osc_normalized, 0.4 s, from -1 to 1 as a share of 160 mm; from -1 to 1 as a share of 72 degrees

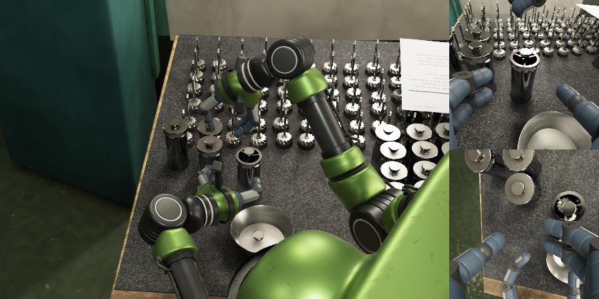R 677 -175 223, 30 6 -95, -58 -78 -24, 40, tips 0 -29 145, 12 28 146, -12 28 146. L 605 -138 149, 51 -79 -35, -84 -54 0, 68, tips 0 43 146, 12 -42 147, -12 -42 147. Camera -161 511 1157, 57 -46 -68, -64 -77 -1

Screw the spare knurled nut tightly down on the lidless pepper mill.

done
